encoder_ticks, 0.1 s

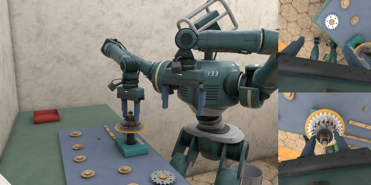R joints -49 137 59 117 -64 76 -115, 386 -170 157, -1 1 -100, -4 -100 -1, 54. L joints 126 26 -107 89 -58 91 -121, 455 98 253, 1 -1 -100, 0 -100 1, 110. Torso joints 322. Base. Camera 1085 428 445, -77 -61 -20, -62 78 0
1489,3612,2715,3379,1323,2915,743,54,3486,2344,835,3064,1390,3081,671,110,322,0,0,2048

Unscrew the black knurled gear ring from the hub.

1524,3625,2675,3382,1342,2887,1067,54,3487,2343,835,3063,1390,3082,671,110,321,0,0,2048
